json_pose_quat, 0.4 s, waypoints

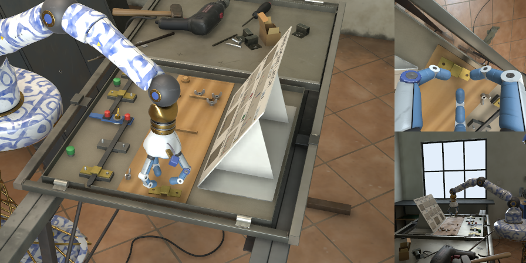R 626 -207 940, -1 -14 -99, -100 -8 2, 40, tips 0 -28 133, 24 14 133, -25 14 133. Base. Camera 1014 -1362 2024, -20 77 -61, 97 26 1
{"arm": {"position": [0.626, -0.207, 0.940], "rotation": [0.053, 0.734, -0.676, 0.044], "gripper": 0.040, "thumb": [0.000, -0.028, 0.133], "index": [0.024, 0.014, 0.133], "middle": [-0.025, 0.014, 0.133]}, "base": [0.000, 0.000, 0.000]}

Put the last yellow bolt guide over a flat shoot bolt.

{"arm": {"position": [0.634, -0.206, 0.936], "rotation": [0.051, 0.734, -0.676, 0.048]}}
